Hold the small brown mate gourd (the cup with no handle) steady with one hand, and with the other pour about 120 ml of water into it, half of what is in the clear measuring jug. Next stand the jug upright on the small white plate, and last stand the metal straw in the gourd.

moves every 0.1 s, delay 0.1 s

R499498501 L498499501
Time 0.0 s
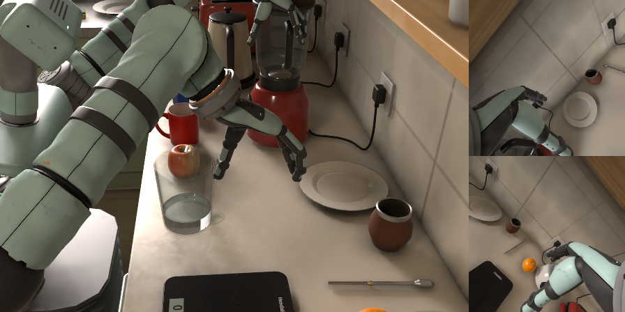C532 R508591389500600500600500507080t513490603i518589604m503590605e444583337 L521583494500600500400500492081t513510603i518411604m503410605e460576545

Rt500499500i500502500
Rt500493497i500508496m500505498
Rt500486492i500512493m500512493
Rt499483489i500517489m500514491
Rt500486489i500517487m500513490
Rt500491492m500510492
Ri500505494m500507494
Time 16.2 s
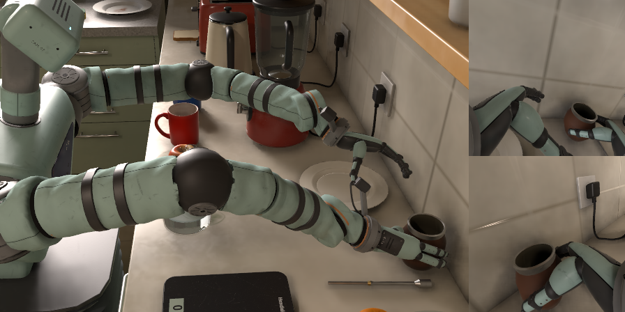C532 R587659432566550556565500424077t513493604i517583605m503583605e487599396 L573641460524556421404500471081t513519599i517403600m503402601e479619532

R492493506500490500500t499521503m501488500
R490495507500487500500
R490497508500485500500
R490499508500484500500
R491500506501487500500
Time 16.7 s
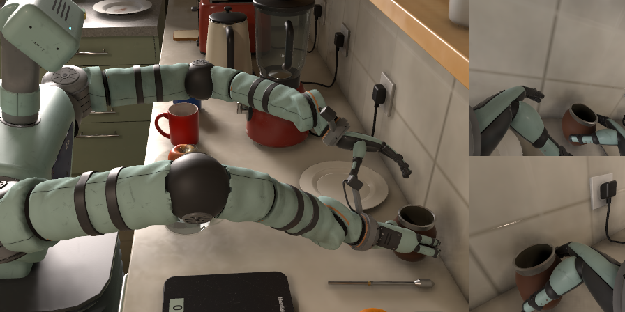C532 R583657436553550568579500439077t512493604i517583605m503583605e487597389 L573641460524556421404500471081t513519599i517403600m503402601e479619532

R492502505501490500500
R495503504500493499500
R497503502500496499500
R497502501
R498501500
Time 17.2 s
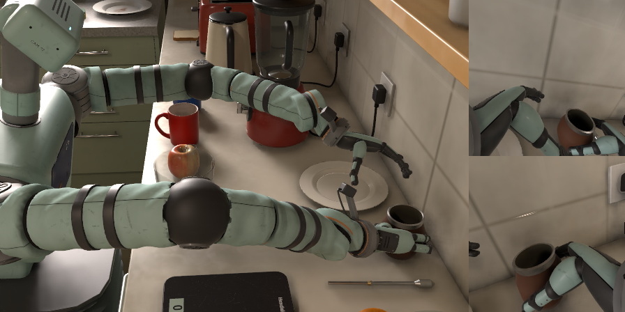C532 R580659439541550576588499453077t512493604i517583605m503583605e487602382 L573641460524556421404500471081t513519599i517403600m503402601e479619532

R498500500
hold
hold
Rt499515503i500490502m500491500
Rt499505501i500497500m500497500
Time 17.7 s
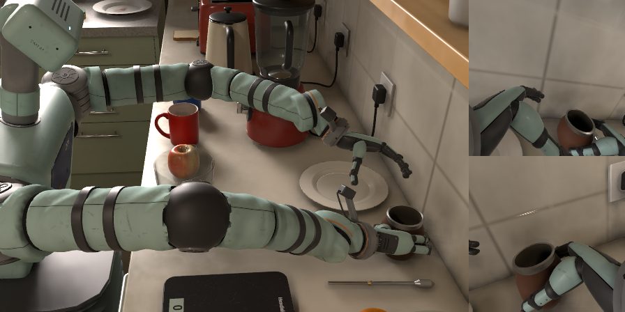C532 R580659439541550577588499453078t513492604i518583605m504583605e487603381 L573641460524556421404500471081t513519599i517403600m503402601e479619532

Rt499500500i500501500m500501500
Rt500499500m500501500
Rt500499499i500502500m500502500
Rt500498499i500502500m500502500
Rt500495498i500506498m500507499
Rt499490495i500510495m500512496
Rt499487493i499514491m500516492
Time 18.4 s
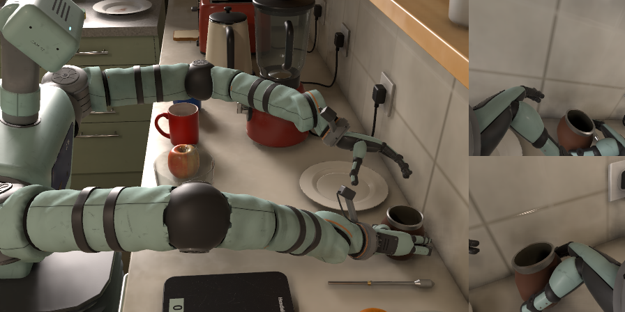C532 R580660439541550577588500453080t513489603i518589604m504587605e487603381 L573641460524556421404500471081t513519599i517403600m503402601e479619532

Rt499485490i499520485m500516490
Rt500487490i500515489m500514490
Ri500510492m500509493
hold
Rt500499498
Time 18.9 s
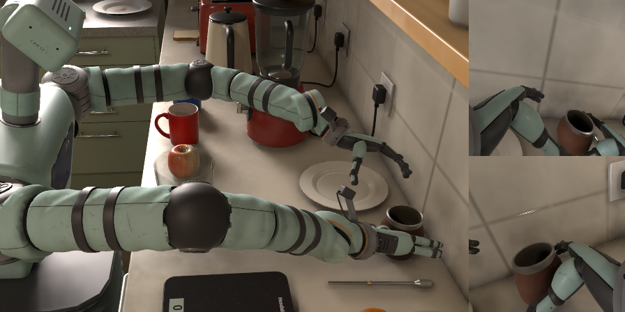C532 R580660439541550577588500453080t513470591i518609591m504609593e487603381 L573641460524556421404500471081t513519599i517403600m503402601e479619532

hold
hold
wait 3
R497496497
R494492492
R488487486501499500500
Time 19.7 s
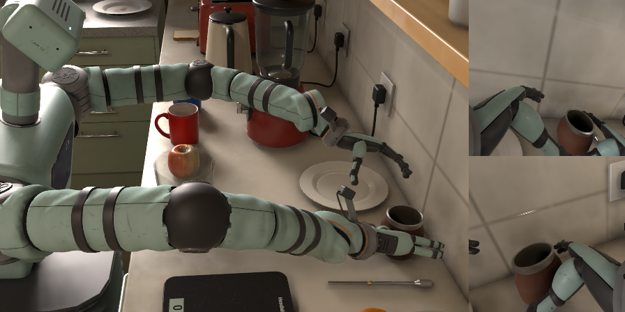C532 R580659438541550577588500453080t513469589i518610590m504610591e486602381 L573641460524556421404500471081t513519599i517403600m503402601e479619532

R482484481502499499500
R474483481504498496500
R466484485506496494500
R460486490508493491500
R457488493509491489500
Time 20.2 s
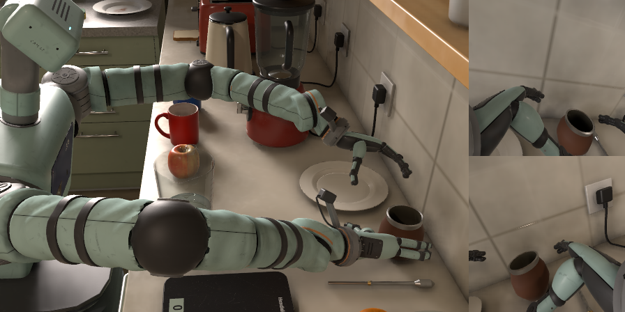C532 R568652429541543580590498455080t513469589i518610590m504610591e479599364 L573641460524556421404500471081t513519599i517403600m503402601e479619532

R459490496508489489500
R461491498506487489500
R464492500504485490500
R467493502503484491500
R471495504501484492500
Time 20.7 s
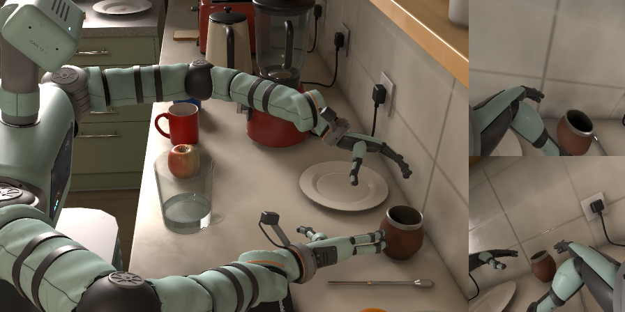C532 R546647427530526592595484474080t513469589i518610590m504610591e468609344 L573641459524556421404500471081t513519599i517403600m503402601e479619531

R474496506500483493500
R476497507499483494500
R478499507497483495500
R480499509496483496500
R481500510496482497500
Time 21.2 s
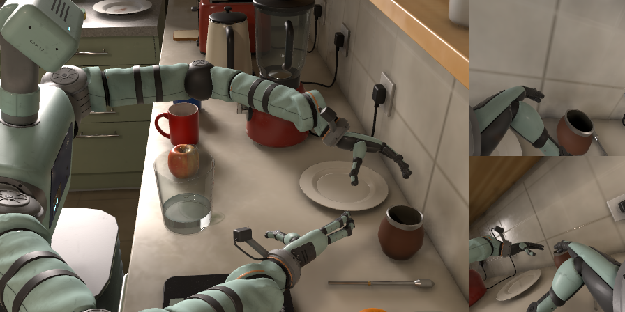C532 R532645430504525597596471504080t513469589i518610590m504610591e462615338 L573641459524556421404500471081t513519599i517403600m503402601e479619531

R482501511496482498500
R483501512495482498500
R483501512495482498500
R484501512495482499500
R485501513494482500500
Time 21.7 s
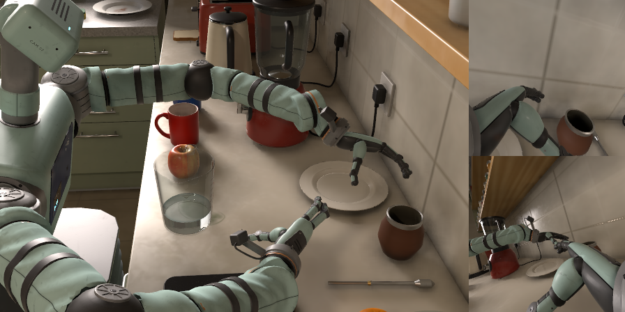C532 R522646435473533591587468537080t513469589i518610590m504610591e466609342 L573641460524556421404500471081t513519599i517403600m503402601e479619531

R486501513494482500500
R486501514495482500500
R486501514495483501500
R486501514495483501500
R486502515495482501500
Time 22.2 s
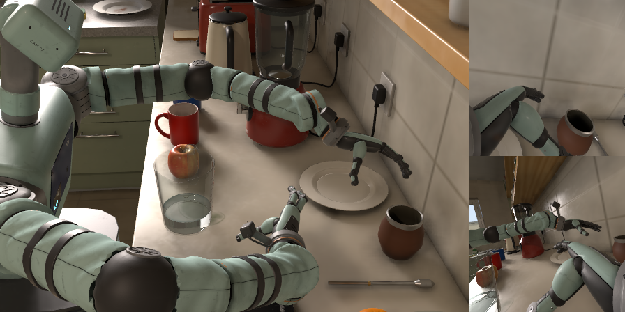C532 R513648442445541573569474567080t513469589i518610590m504610591e473604352 L573641460524556421404500471081t513519599i517403600m503402601e479619531

R487502516495482501500
R487503516495483502500
R486502515495483502500
R486502515495483502500
R486503516496483503500
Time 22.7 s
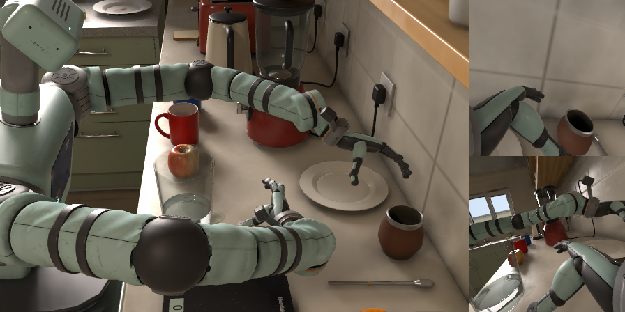C532 R506651449423544545543484589080t513469589i518610590m504610591e482603366 L573641460524556421404500471081t513519599i517403600m503402601e479619531

R486503516496484503500
R486503516496484503500
R485503516496483504500
R485503517496483504500
R485503517496483504500
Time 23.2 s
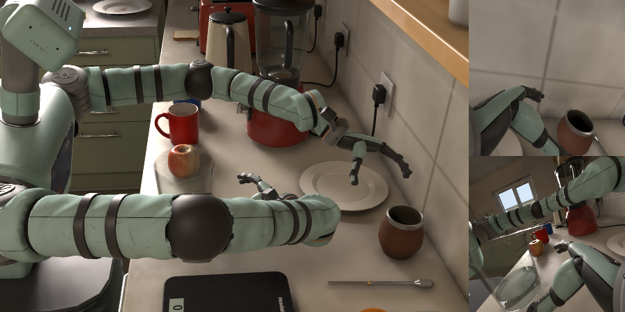C532 R498653457410541514512493599080t513469589i518610590m504610591e488607382 L573641460524556421404500471081t513519599i517403600m503402601e479619532

R485503516496484504500
R486503514497486504500
R490502510498490503500
R493500506499494501500
R495499502499497500500
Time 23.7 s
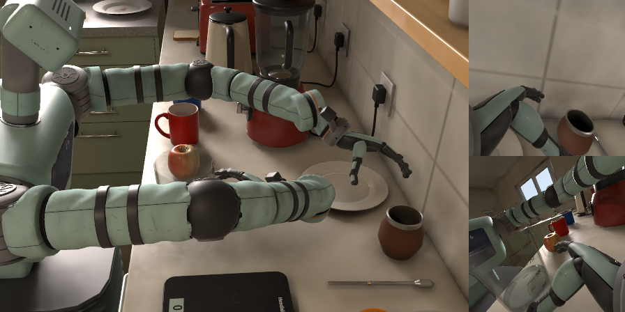C532 R491655464407534486485499599080t513469589i518610590m504610591e490613399 L573641460524556421404500471081t513519599i517403600m503402601e479619532

hold
hold
hold
R495500499
R491502498500499500500
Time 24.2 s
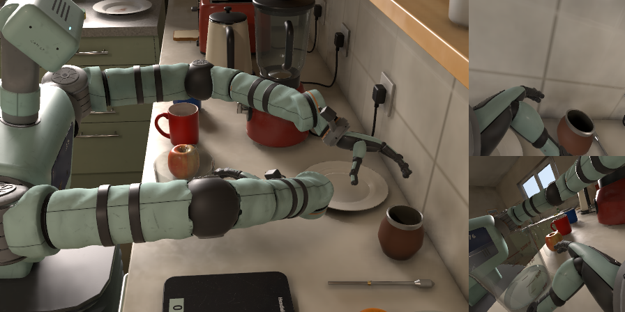C532 R490655465408534483482500598080t513469589i518610590m504610591e490614401 L573641460524556421404500471081t513519599i517403600m503402601e479619532

R485503497
R480505496e499494494
R478506496
R479506496
R484504496
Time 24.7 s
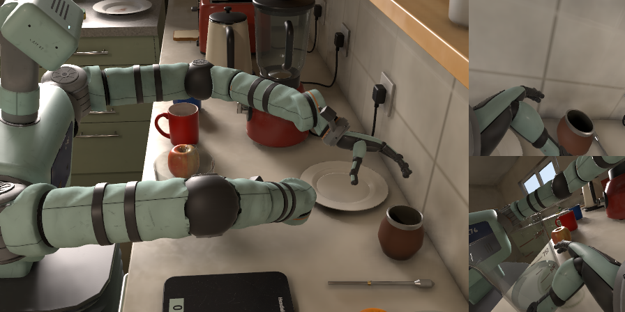C532 R481659463408534482481500598080t513469589i518610590m504610591e490610397 L573641460524556421404500471081t513519599i517403600m503402601e479619531

R490502498
R495500499
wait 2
Rt500502503i500496503m500497503
R498499500t500504504i500494504m500495504
Rt500504504i500494504m500495504
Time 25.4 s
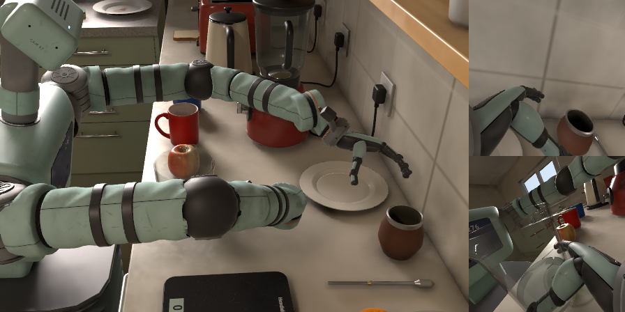C532 R478660462408534482481500598080t513469589i518610590m504610592e489609395 L573641460524556421404500471081t513519599i517403600m503402601e479619531

Rt500504503i500496504m500494504
Rt500499500i500497503m500495504
Rt500497497i500496503m500495503
Ri500499501m500495504
Rm500495503
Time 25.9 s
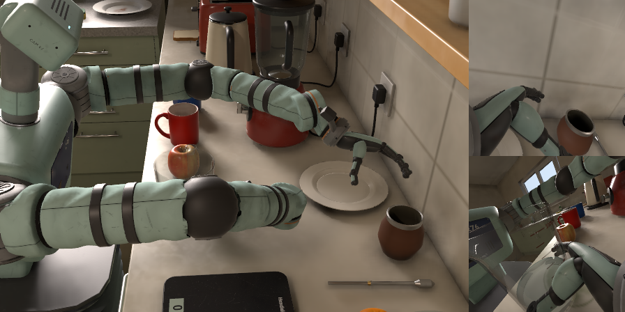C532 R478660462408534482481500598080t513472592i517603596m504602598e489609395 L573641460524556421404500471081t513519599i517403600m503402601e479619531

Rm500495503
Ri500498501m500499500
Rt500506504i500492503m500497500
Rt500513508i500487505m500494501
Rt500518510i500485506m500491502
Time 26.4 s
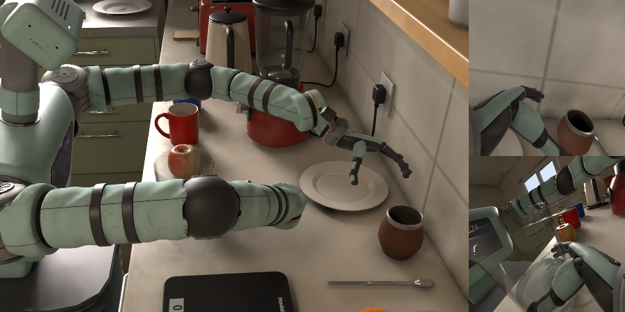C532 R478660462408534482481500598080t513471591i517601597m504598600e489609395 L573641460524556421404500471081t513519599i517403600m503402601e479619531

hold
Rt501512506i500488504m500491502
Rt500511505i500485505m500489503
Rt500511504i500484505m500488503
Rt500513505i499485505m500489503
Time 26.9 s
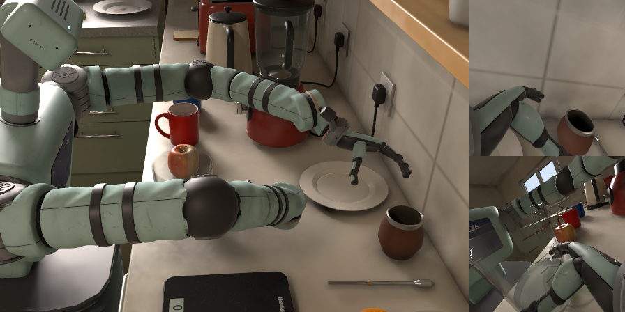C532 R478660462408534482481500598080t513481598i518593600m504592602e489610395 L573641460524556421404500471081t513519599i517403600m503402601e479619531

Rt501515505
hold
Ri499485504m499490502
hold
hold
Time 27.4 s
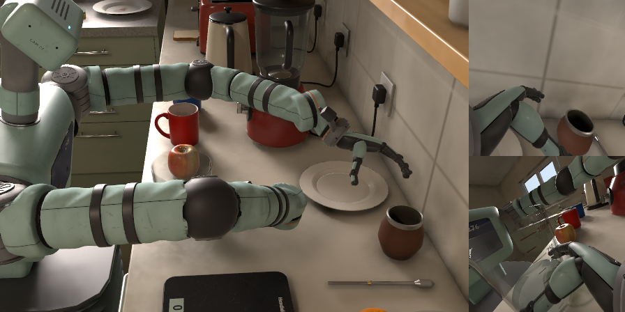C532 R478660462408534483481500598080t514482600i518593601m504591604e489610395 L573641460524556421404500471081t513519599i517403600m503402601e479619531

R498498500500500500500t499513504m500488502
R499496500500500501500
R499492499499500502500
R500486499499500503500
R501481498500500505500t500513503
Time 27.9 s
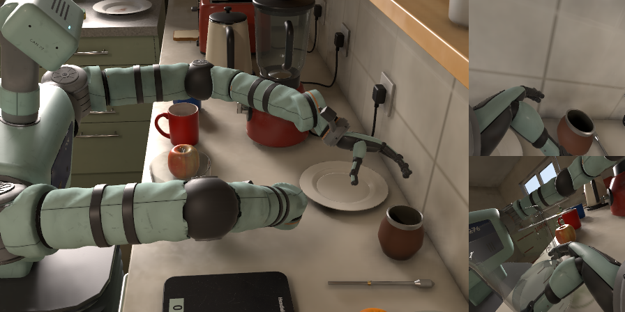C532 R478659462407532482481500598080t512481599i517592602m503591604e489609395 L573641460524556421404500471081t513519599i517403600m503402601e479619531

R501479496500501505500
R500479493499503504500
R499482485500506500500
R499486478501510497500t500511503i500484504
R499489474501513495500
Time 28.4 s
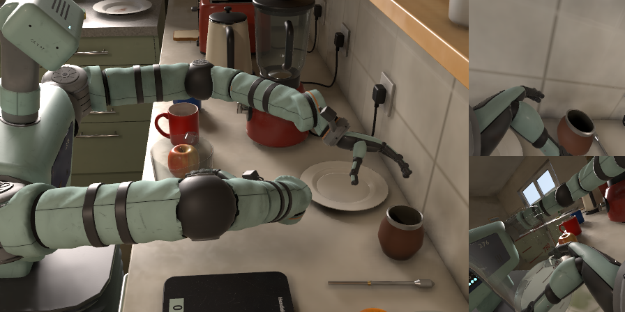C532 R479649459405527487487499599080t512482600i517592602m503591604e488604388 L573641460524556421404500471081t513519599i517403600m503402601e479619531

R500491473501514493500
R502492474502514492500
R503492475502515493500
R505492477502515493500
R507493478503515493500
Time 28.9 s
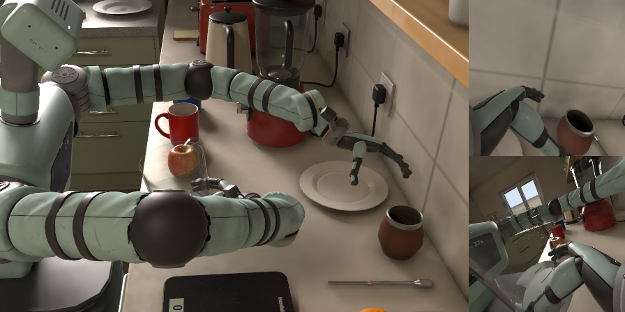C532 R480645445409539515514496599080t511482599i517592602m503591604e479595365 L573641460524556421404500471081t513519599i517403600m503402601e479619531

R509494479503514494500 L498500499499499499500
R511495481503514494500e482498477 L499502497
R512495482503515495500e482499479 L499505494499498500500
R513495483503515495500e482501480 L500508491499497500500
R514496484504515495500e483504481 L500511490499496499500
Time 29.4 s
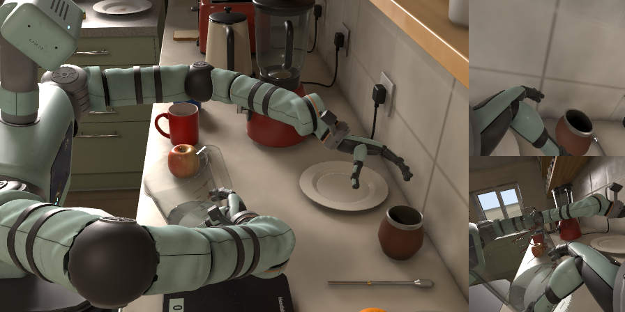C532 R487643434423548542541487590080t511482599i517592602m503591604e467593349 L573642458526555421405500469081t513519599i517403600m503402601e479620530

R515496485504516495500t501511503i500484504m501487502e484505483 L501511490498496499500
R516496487503516495500 L501511489498496499500
R517497488503516496500 L500512489498496499500
R519497489504516496500 L501511489498496499500
R520497490504516496500 L501512489498496499500
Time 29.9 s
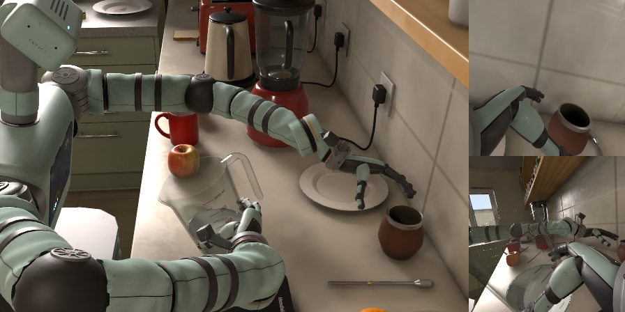C532 R497643427445550567565476572080t512481599i517591602m503590605e457595339 L575649452532552421407500462081t513519599i517403600m503402601e480626524

R520498491504517496500 L501511489499497499500
R521498491504517496500 L502509489499497499500
R522498491503517496500 L502508489
R522498492503517496500 L503507489
R522498494503517497500 L503506489
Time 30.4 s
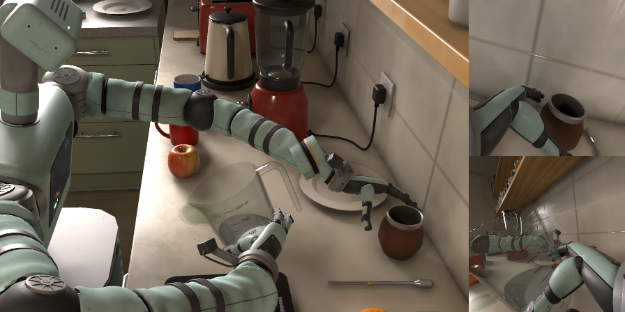C532 R511643421473548583582466546080t512481599i517591602m503590605e452599334 L577656445537550422410500457081t513519599i517403600m503402601e481631514

R523498494503518497500 L502505491
R524498495503518497500 L501502494
R523499495503517497500e505515499 L500500497
R521499496503516497500e506514500
R519498497502515497500e507512502
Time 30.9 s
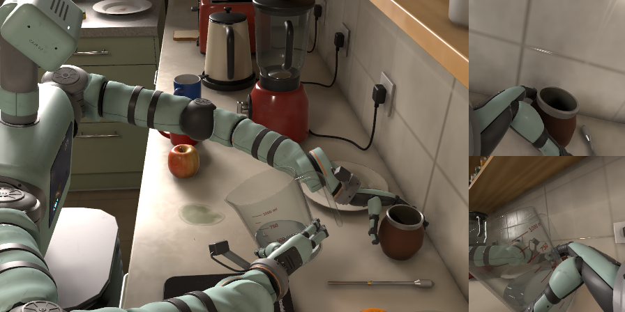C532 R525643417505544590590460515080t512481599i517591602m503590605e451606332 L580659440537550422409500457081t513519599i517403600m503402601e480632505

R514498499502511498500
R508498500501507499500i499483504 L496498501
R503497500
R500497501
hold
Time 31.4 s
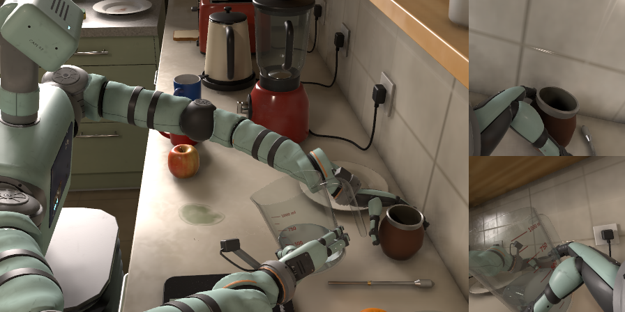C532 R533644416521542588590457498080t512481599i517591602m503590605e453609332 L580659440537550422410500457081t513519599i517403600m503402601e480632504

hold
hold
R498497502501501499500
L496498502
R498497501500500500500 L495497503
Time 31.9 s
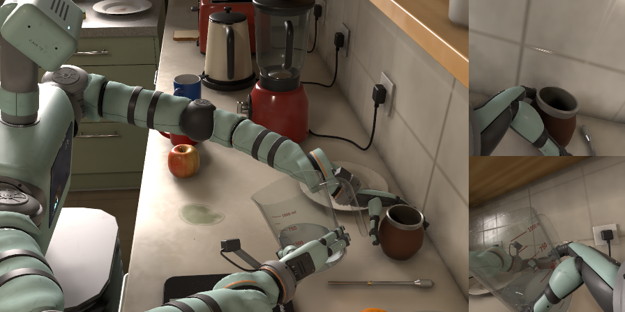C532 R533644416522541589590457497080t512481599i517591603m503590605e453609332 L580659440537550422410500457081t513519599i517403600m503402601e480632504

hold
hold
L497498502
hold
R499497501500501500500 Lt500495503i500507504m500505503
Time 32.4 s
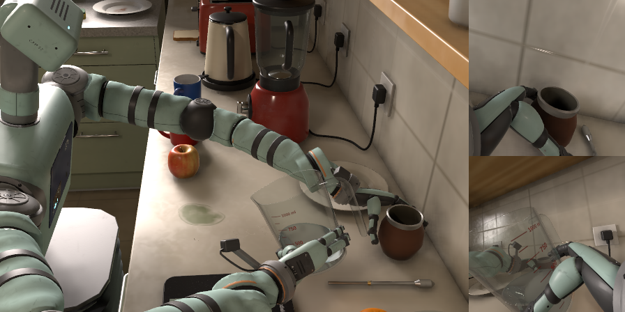C532 R533643416522541588590457497080t512481599i517591603m503590605e453609332 L580659440537550422410500457081t513519599i517403600m503402601e480632505

R502496500500503499500 Lm500506503
R506494498500506498500 Lt500495503i500508504m500506503
R511491496499510498500 Lt500493503i500508503m500506502
R515489495499514497500 Lt500493503i500502501m500505502
R517490494499516496500 Lt500493502m500505501
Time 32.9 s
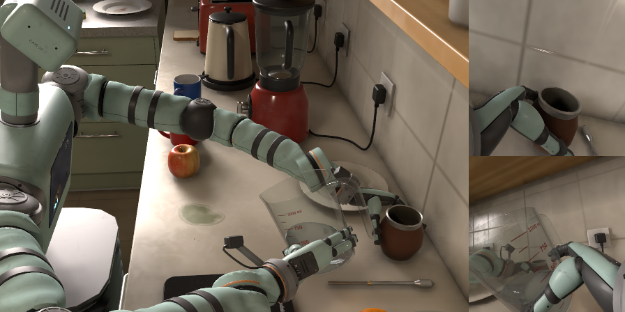C532 R537642414531541586589455489080t512481599i517591603m503590605e454608333 L580659440537550422410500457081t512513602i517411604m503409604e480632506

R518491493498517497500 Lt500499500m500505500
R519492493498518497500e516493512 Lm500504500
R520493495498518496500e519492517 Lm500505500e498499496
R520494496498518496500e522492518 Lm500505500
R520496496498517497500e523495520 Lm500505500
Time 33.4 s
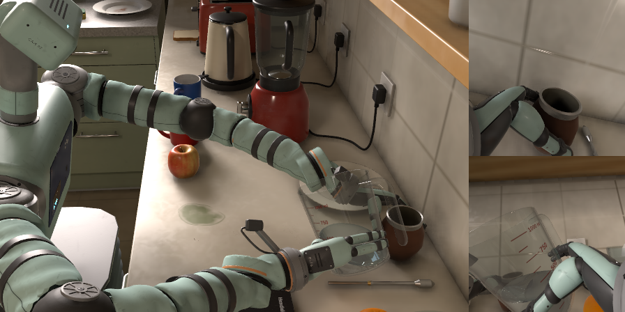C532 R550638409559540570578449463080t513481599i517591603m503590605e460604338 L580659440537550422410500457081t512510603i517411604m503416605e480631505

R521497496498517497500e523496523 Lt500491502i500502501m500501500
R521498497498518496500e524498525 Lt500481503i500508502m500503500
R521498497498518496500e525499529 Lt501472503i500514503m500506500
R521499498498518496500e525502531 Lt501471502i500516503m500511500
R521500499499518496500 Lt501472501i500515503m500514500
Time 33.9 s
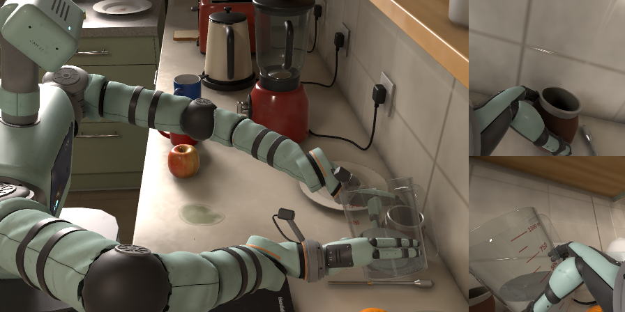C532 R563639406581538545559443442080t513481599i517591603m503590605e472602351 L580659440537550422410500457077t513505604i517415605m503417605e480632505

R521503500499517496500 Lt501472500
R521503499498516496500
R518502500496515496500
R513500501494512497500e515508530
R507497502491507497500e510500524
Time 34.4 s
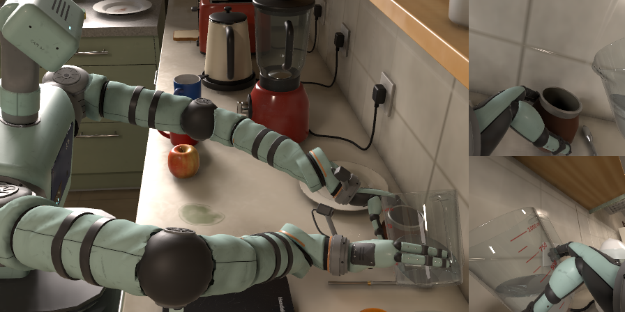C532 R576641403593533516534437430080t513481599i517591603m503590605e482608365 L580659440537550422410500457076t513505604i518415606m503418605e480632506

R502493504489503498500t499512503i500482503e506499516
R499493504489501499500
R498492502492500499500
R498495502495500499500
hold
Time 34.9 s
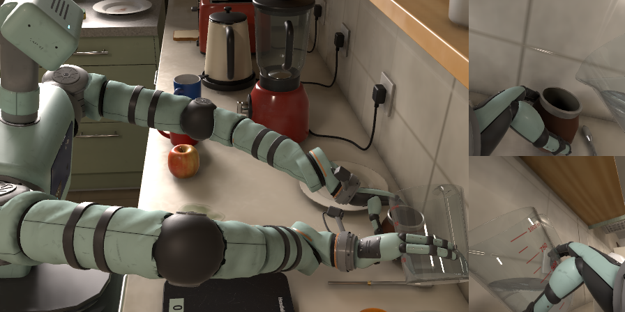C532 R578640404595532504528424441080t512480599i517590603m503589605e485607372 L580659440537550422410500457076t513505604i518415606m503418605e480632505

hold
hold
hold
hold
R497496501
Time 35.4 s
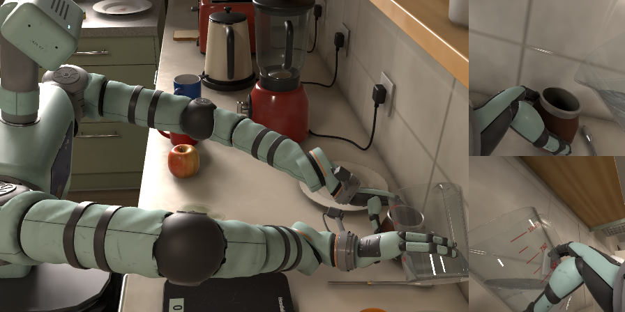C532 R579640404595532503527423442080t512480599i517590603m503589605e485607372 L580659440537550422410500457076t513505604i518415606m503418605e480632505

hold
hold
Lt499472501i499514503
hold
hold
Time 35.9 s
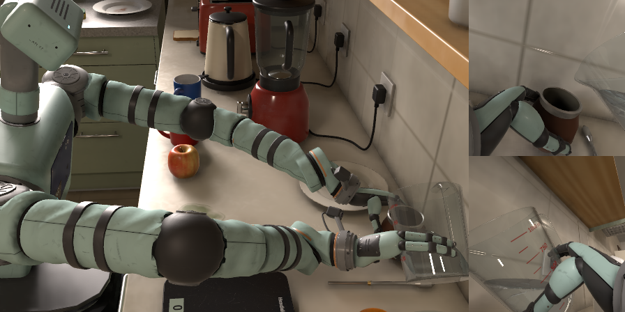C532 R578640404595532503527423442080t512480599i517590603m503589605e485607372 L580659440537550422410500457076t513505604i518415605m503418605e480632505

hold
hold
hold
hold
R499496500499500500500
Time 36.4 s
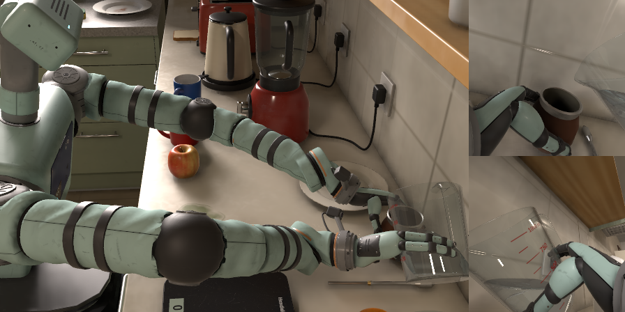C532 R578640404595532503527423442080t512480599i517590603m503589605e485607372 L580659440537550422410500457077t512506604i517415605m503419605e480632505

R499495499497500500500
R499494498495501500500
R499493498493501500500
R499492499493500499500
R498492500494500499500
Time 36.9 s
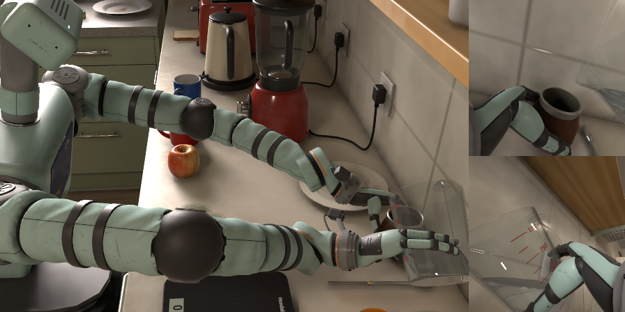C532 R579638403595532500527419448080t512480599i517590603m503589605e485606372 L580659440537550422410500457077t512506604i517415605m503419605e480632505

R498493501494500499500e502495508
R498493502495500500500e502493509
R498493502496500500500e502495508
R498495502497500500500e502499506
R498495502498500499500t501512504i498483504e502499507 Lt501471501i500514503
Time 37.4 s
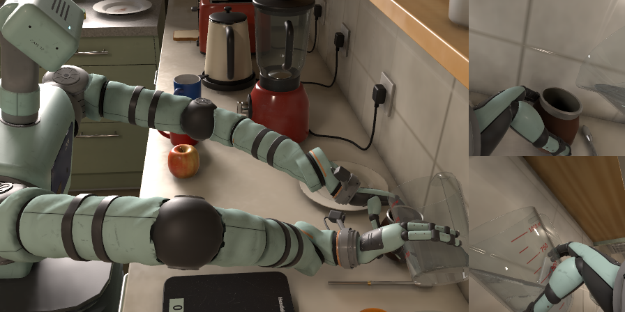C532 R579636403595531496527414457080t512480599i517590603m503589605e484602374 L580659440537550422410500457077t512506604i517415605m503419605e480632506

R498496501498500499500e502499507
R498496501498500500500e502499506
R498496501
R498495501499501500500
R498495501498501500500
